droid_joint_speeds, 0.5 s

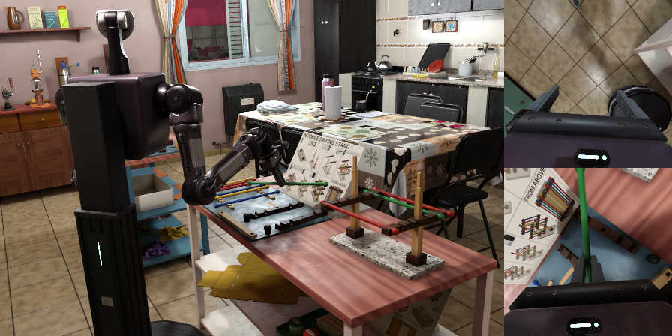R joints -15 9 25 123 -5 -94 74, 385 -448 155, 21 -35 -92, -98 -5 -20, 11. L joints -2 -3 39 104 -5 -92 -34, 386 462 65, 13 9 -99, 0 -100 -9, 110. Torso joints 742. Base. Camera -1305 -993 725, 89 35 -27, 35 -93 -5

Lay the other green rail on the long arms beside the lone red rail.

[-0.11, -0.03, 0.53, 0.04, 0.17, -0.03, -0.05, 1.00, 0.00, 0.00, 0.00, 0.00, 0.00, 0.00, 0.00, 0.00, 0.000, 0.000, 0.000, 0.000]
